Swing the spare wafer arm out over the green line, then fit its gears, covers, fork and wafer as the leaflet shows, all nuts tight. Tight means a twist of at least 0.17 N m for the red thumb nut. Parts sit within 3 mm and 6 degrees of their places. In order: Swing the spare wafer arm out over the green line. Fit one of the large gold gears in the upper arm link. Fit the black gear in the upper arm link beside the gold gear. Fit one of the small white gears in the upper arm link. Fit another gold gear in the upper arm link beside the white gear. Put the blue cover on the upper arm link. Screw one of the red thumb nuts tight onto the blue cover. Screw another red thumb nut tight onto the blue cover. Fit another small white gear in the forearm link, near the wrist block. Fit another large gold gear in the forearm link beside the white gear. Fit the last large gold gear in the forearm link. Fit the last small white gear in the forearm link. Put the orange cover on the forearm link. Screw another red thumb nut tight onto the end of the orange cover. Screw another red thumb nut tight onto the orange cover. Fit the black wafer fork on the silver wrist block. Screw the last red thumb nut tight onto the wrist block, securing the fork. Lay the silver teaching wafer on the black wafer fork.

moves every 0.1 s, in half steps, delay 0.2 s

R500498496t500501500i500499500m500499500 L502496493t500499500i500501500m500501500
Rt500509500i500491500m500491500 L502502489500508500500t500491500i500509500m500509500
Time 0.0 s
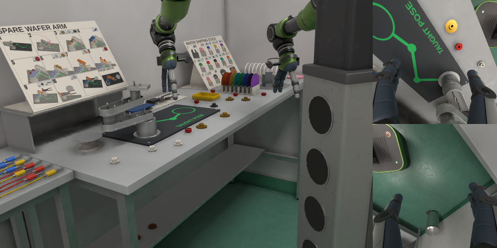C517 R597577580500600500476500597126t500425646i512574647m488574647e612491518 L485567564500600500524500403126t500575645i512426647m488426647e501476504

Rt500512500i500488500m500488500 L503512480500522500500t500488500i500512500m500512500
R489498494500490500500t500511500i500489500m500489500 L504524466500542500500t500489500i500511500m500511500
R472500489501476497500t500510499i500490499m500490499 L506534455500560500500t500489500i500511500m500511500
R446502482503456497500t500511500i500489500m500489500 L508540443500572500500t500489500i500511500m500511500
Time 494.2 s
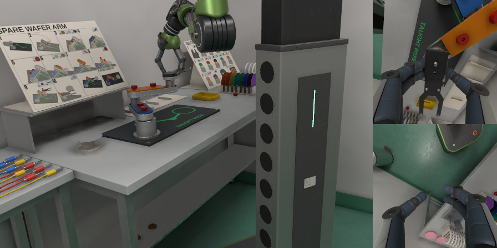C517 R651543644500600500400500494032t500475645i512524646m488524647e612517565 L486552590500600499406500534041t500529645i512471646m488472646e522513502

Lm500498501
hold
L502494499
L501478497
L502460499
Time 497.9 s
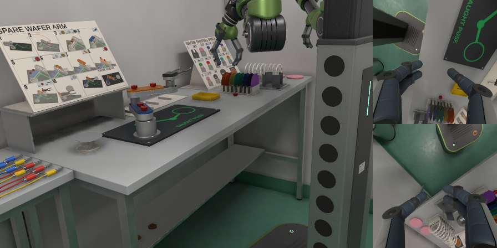C517 R654542680500600500408500460032t500475645i512524646m488524647e645517593 L545546595500600501408499538049t500534645i512468646m488467647e568516506

L501500502 B487433572
B487433571
B487435568
B488439565
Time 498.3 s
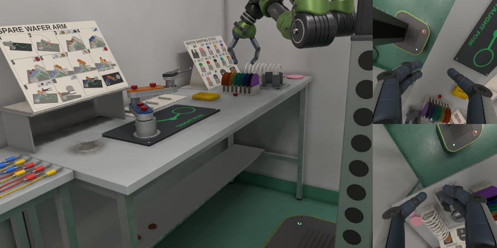C517 R650543703500600500419500441032t500475645i512524646m488524647e660517615 L562546596499600500402499518049t500534645i512468646m488467647e603516513

B488443561
B489447556
B490453551
B491459544
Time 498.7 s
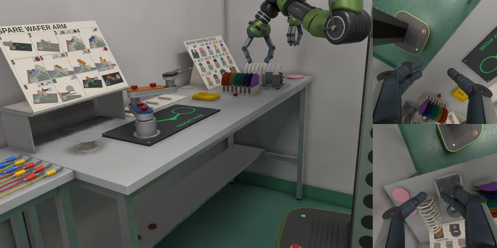C517 R643543721500600500431500428032t500475645i512524646m488524647e668517637 L576546600499600500400499499049t500534645i512468646m488467647e631516526

B492466537
B494473529
B495481521
B497488512
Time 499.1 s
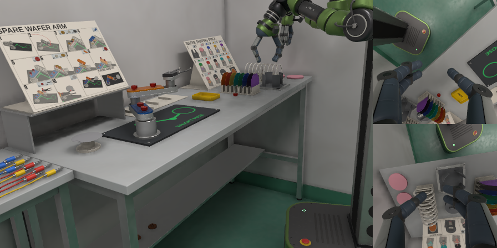C517 R637543731500600500440500420032t500475645i512524646m488524647e671517650 L584546603499600500401499488049t500534645i512468646m488467647e647516536

hold
hold
hold
hold
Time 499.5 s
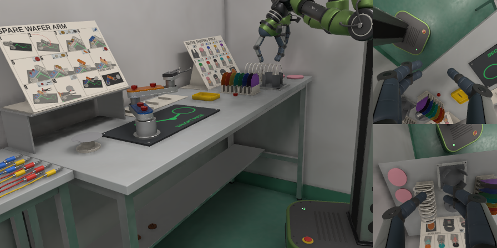C517 R635543733500600500441500419032t500475645i512524646m488524647e672517653 L585546604499600500401499486049t500534645i512468646m488467647e650516538

hold
hold
L496510523500506500500t500494500i500505500m500505500
L486524546500514500500t500490500i500510500
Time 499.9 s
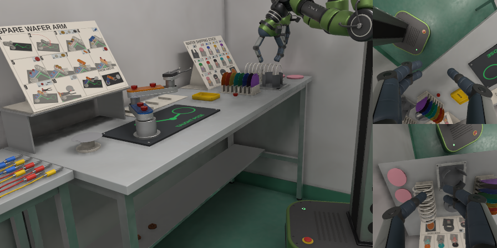C517 R635543733500600500441500419032t500475645i512524646m488524647e672517653 L585546604499600500401499486049t500534645i512468646m488467647e649516538

L474540578500524500500t500495500i500506500m500505500
L466554601500530500500t500495500i500504500m500505500
L460562620500536500500i500503500m500505500
L459566629500538500500i500501500m500502500
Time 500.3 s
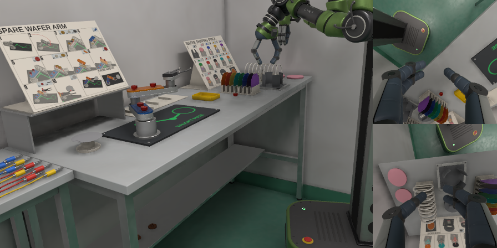C517 R635543733500600500441500419032t500475645i512524646m488524647e672517653 L581552614500600500400500496035t500526645i512475646m488473647e645517544

L459566633502538499500t500493498i500505499m500505499
L459566633502538499500t500498499i500501500m500502499
L457566634503540501500t500495499i500504500m500505499
L458568632503540501500t500503501i500499500m500500501
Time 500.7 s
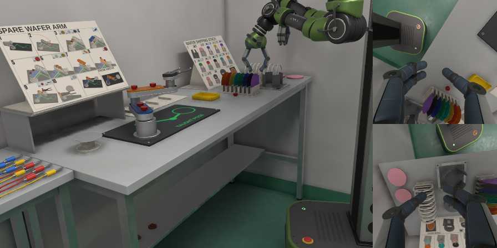C517 R635543733500600500441500419032t500475645i512524646m488524647e672517653 L574562634500600499401500516026t500521644i512478646m488477646e636518559

L459566629503538501500i500499501
L460564625503536501500
L461560618503534501500
L465556610503532501500
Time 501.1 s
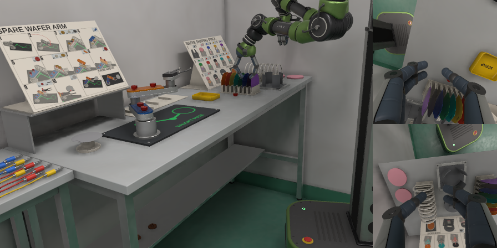C517 R635543733500600500441500419032t500475645i512524646m488524647e672517653 L567573655500600499407501537028t500523645i512477647m488478647e627516574

L470548595503528501500
L475540580503524501500
L480530561502520499500
L487522544502514499500
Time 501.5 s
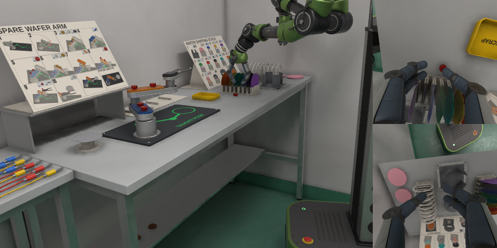C517 R635543733500600500441500419032t500475645i512524646m488524647e672517653 L562582672500600499414500551029t500524645i512477647m488477647e619511589

L490514530502510499500
L494510517
L497504510501504502500
L500502504
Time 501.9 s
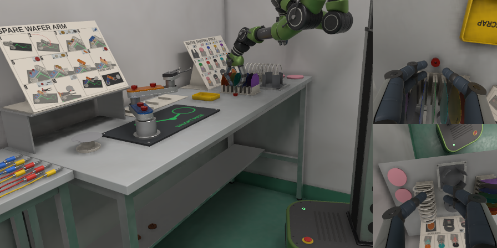C517 R635543733500600500441500419032t500475645i512524646m488524647e672517653 L560585678501600499418501557029t500524645i512477647m488477647e615507595

hold
hold
hold
hold
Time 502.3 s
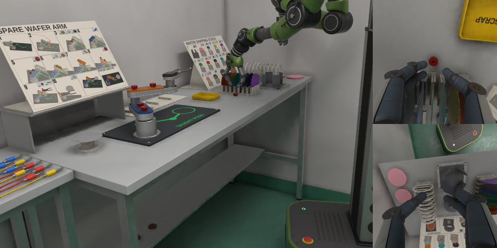C517 R635543733500600500441500419032t500475645i512524646m488524647e672517653 L560586679500600500418500558029t500524645i512477647m488477647e615506596

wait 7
L500512494502500499500
L499526492
L499540492
L500546496
L501544497
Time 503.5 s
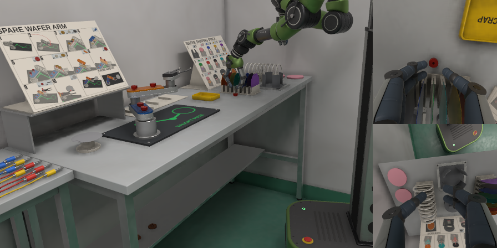C517 R635543733500600500441500419032t500475645i512524646m488524647e672517653 L559589678500600500418500558029t500524645i512477647m488477647e614506596

L503538497
L502526499
L501518497
hold
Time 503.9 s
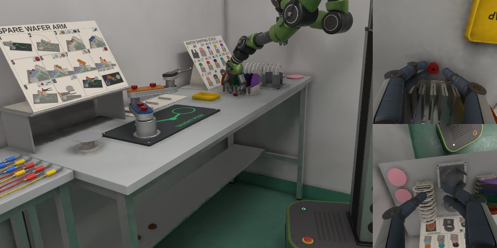C517 R635543733500600500441500419032t500475645i512524646m488524647e672517653 L559595678500600500418500558029t500524645i512477647m488477647e613504599

hold
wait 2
Lt500497500i500505499m500505499
Lt500496500i500506499m500506499
Lt500496501i500506500m500506500
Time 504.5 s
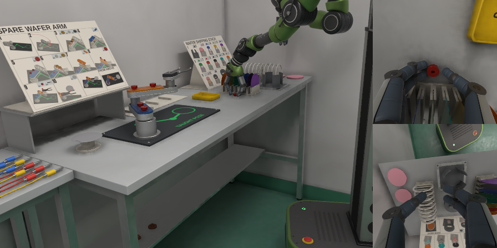C517 R635543733500600500441500419032t500475645i512524646m488524647e672517653 L559597678500600500418500558029t500524645i512477647m488478647e612504600

Lt500496500i500505500m500505500
Lt500495500i500504500m500505500
Lt500499500i500505500m500501500
Lt500496499i500503499m500503499
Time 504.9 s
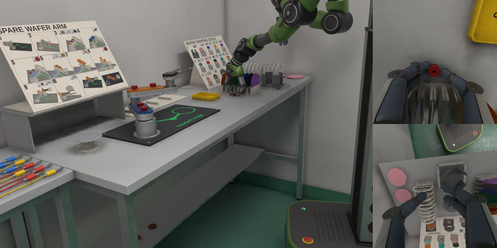C517 R635543733500600500441500419032t500475645i512524646m488524647e672517653 L559597678500600500418500558019t500519646i512483647m488483647e612504600

Lt500492497i500505498m500506498
L501498497t500488495i500507497m500509497
L501488497t500490496i500506497m500507497
L500472496i500508497m500508497
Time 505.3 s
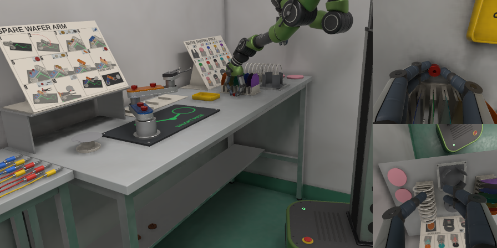C517 R635543733500600500441500419032t500475645i512524646m488524647e672517653 L559597678500600500418500558016t500518645i512484647m488484647e612504600

L495452487500494500500
L484434474500484500500
L466422451500468500500
L449418429500452500500t500490497i500509497m500509497
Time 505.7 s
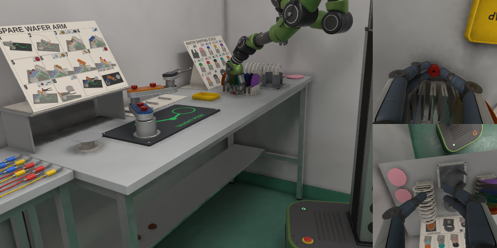C517 R635543733500600500441500419032t500475645i512524646m488524647e672517653 L559592677500600500417500556015t500517645i512484646m488485647e614506596

L437420415500442500500
L432426406500436500500
L429428405500434500500
L429430403498432501500
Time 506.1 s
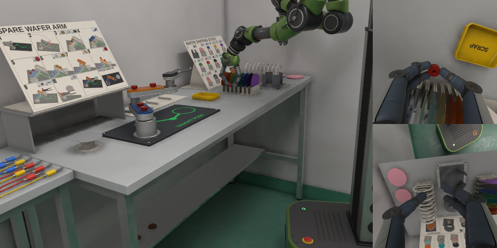C517 R635543733500600500441500419032t500475645i512524646m488524647e672517653 L551580667500600501406500534015t500517645i512484646m488485647e615510589

L429430403498432501500
L428432401498432501500
L426432402498432501500
L426432402499432498500
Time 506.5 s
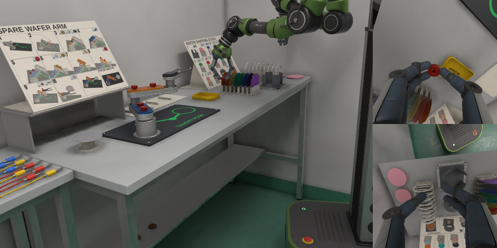C517 R635543733500600500441500419032t500475645i512524646m488524647e672517653 L540569652500600501400500499015t500517645i512484646m488485647e612510585

L427434404499432498500
L427434404500432500500
L426436402498430501500
L426440402498430501500
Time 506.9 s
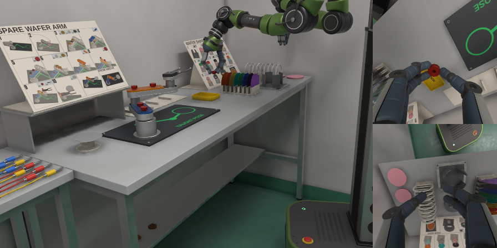C517 R635543733500600500441500419032t500475645i512524646m488524647e672517653 L528559637500600501407501462015t500517645i512484646m488485647e606509584

L422442401498430501500
L422448401497432499500
L420452402497432499500
L418456403500430500500
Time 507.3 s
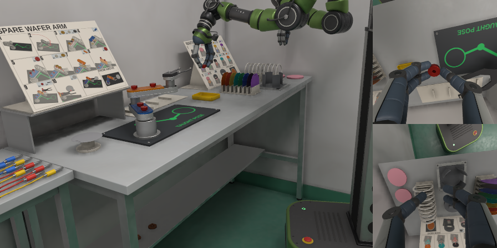C517 R635543733500600500441500419032t500475645i512524646m488524647e672517653 L516549622500600501428500430015t500517645i512484646m488485647e597505584

L415462402500430500500
L415466400498430501500
L415472400498430501500
L416476404498430501500
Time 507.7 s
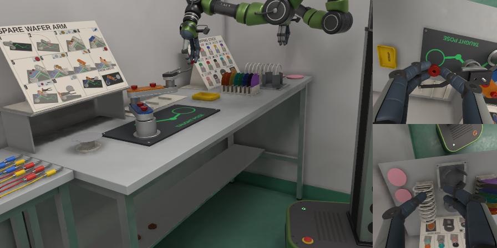C517 R635543733500600500441500419032t500475645i512524646m488524647e672517653 L502543607500600501459501409015t500517645i512484646m488485647e584497583

L422484414500438500500
L433492425500446500500
L451502444500460500500
L468508461500472500500
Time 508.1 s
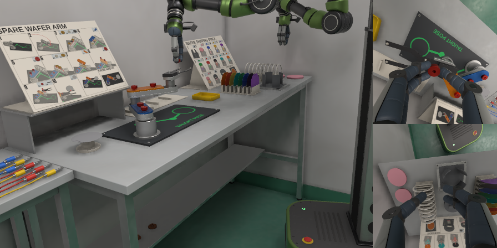C517 R635543733500600500441500419032t500475645i512524646m488524647e672517653 L489540592500600500495500400015t500517645i512484646m488485647e570486580

L483512477500484500500
L493512488
L500510494
L500506496
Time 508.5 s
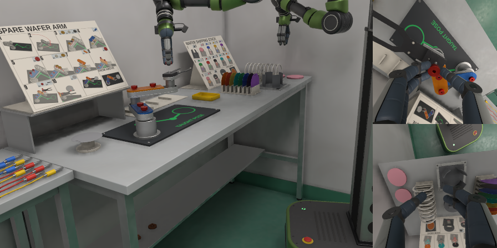C517 R635543733500600500441500419032t500475645i512524646m488524647e672517653 L483541586501600500510500401015t500517645i512484646m488485647e564479578

hold
hold
L504500499
hold
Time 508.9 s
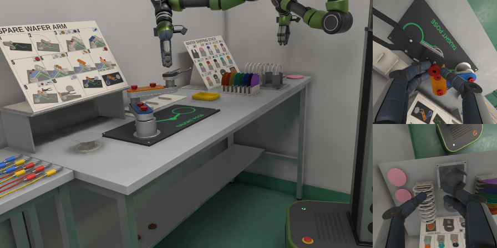C517 R635543733500600500441500419032t500475645i512524646m488524647e672517653 L483543585500600500511500401015t500517645i512484646m488485647e564479578

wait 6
L502498499500496500500
L504500499498486501500
L506502498499474503500
L508504499499470503500
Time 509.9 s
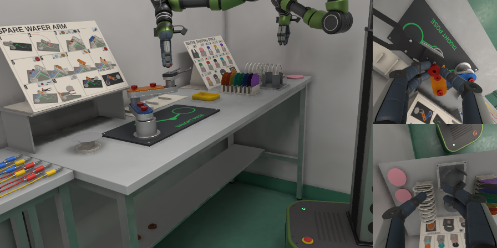C517 R635543733500600500441500419032t500475645i512524646m488524647e672517653 L483543586500600500512500401015t500517645i512484646m488485647e563478578

L507504497500472500500
L506506498500480500500
L506510498
L504512499500500500500
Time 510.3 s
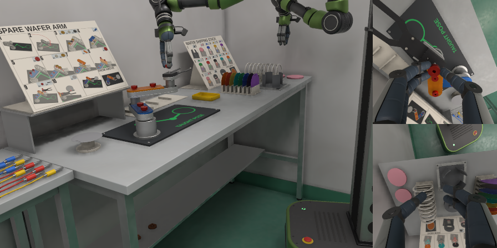C517 R635543733500600500441500419032t500475645i512524646m488524647e672517653 L484544585500600500527500404015t500517645i512484646m488485647e561475578

L504512499500506500500
L504512499500516500500
L504510499500524500500
L504510499500530500500
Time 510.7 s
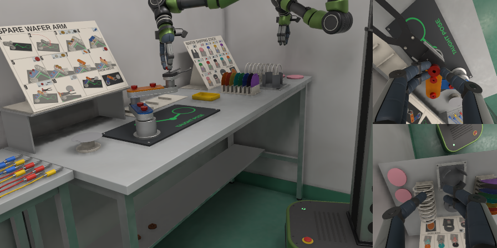C517 R635543733500600500441500419032t500475645i512524646m488524647e672517653 L484546585500600500527500404015t500517645i512484646m488485647e561475579

L504512499500530500500
L503508497500522500500
L501502497
hold
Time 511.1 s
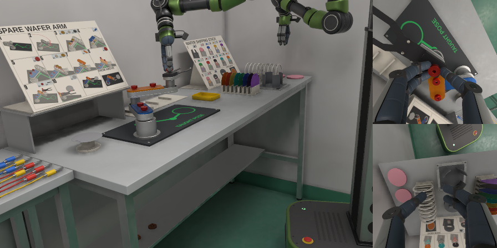C517 R635543733500600500441500419032t500475645i512524646m488524647e672517653 L484548586500600500513500401015t500517645i512484646m488485646e564479578

hold
hold
L501502497501546502500
L501502497500594500500
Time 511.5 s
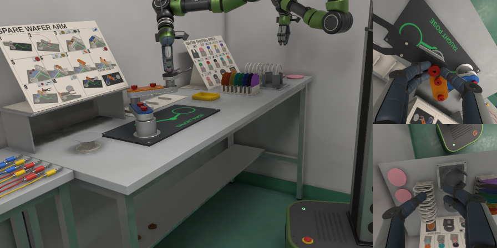C517 R635543733500600500441500419032t500475645i512524646m488524647e672517653 L484548586500600500509500400015t500517645i512484646m488485646e564480578

L501502497500632500500t500491497i500510497
L501500497498648501500
L501500497498652501500
L501500497499654503500
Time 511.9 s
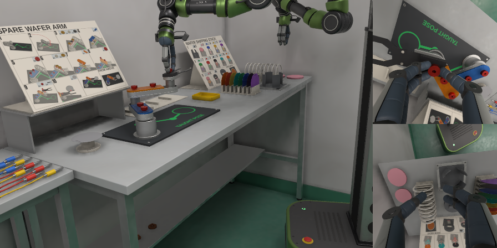C517 R635543733500600500441500419032t500475645i512524646m488524647e672517653 L484548586501600501463501407015t500517645i512484646m488486646e574491575

L501500497499654503500
L501500497500648504500
L500500496500608504500
L499500496500564506500
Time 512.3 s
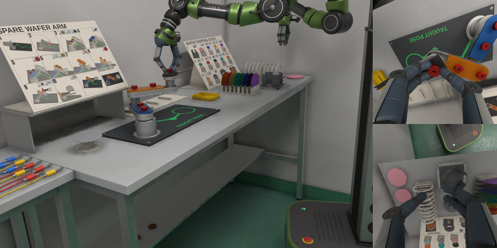C517 R635543733500600500441500419032t500475645i512524646m488524647e672517653 L484548586502600500406502465015t500517645i512485646m488486646e583500570

hold
hold
hold
hold
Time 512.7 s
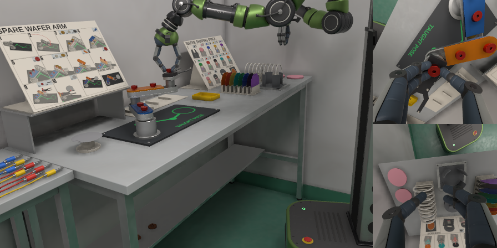C517 R635543733500600500441500419032t500475645i512524646m488524647e672517653 L484548586499600499400499501015t500517645i512485646m488485646e586502567

L500498496500496500500t500493498i500507498m500506498
L500496496500486500500t500498499i500503499m500502499
L500496496499452498500t500501500i500499500m500499500
L500498496502414499500t500502500i500498500m500498500
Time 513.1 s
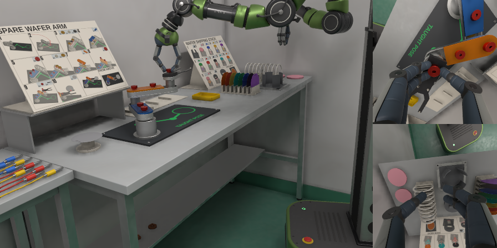C517 R635543733500600500441500419032t500475645i512524646m488524647e672517653 L484548586499600500400499500016t500518645i512484647m488485647e586502568

L500498496502384499500t500503500i500497500m500498500
L501498497501372502500
L499496498499366503500t500501500
L501496497496364501500
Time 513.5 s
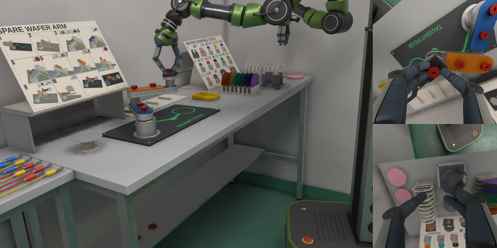C517 R635543733500600500441500419032t500475645i512524646m488524647e672517653 L484548585501600501413501450022t500521645i512482647m488481647e582499571

L501496497498364501500m500501499
L501496497498364501500m500499500
L503498497498364501500m500499500
L503498497497372499500
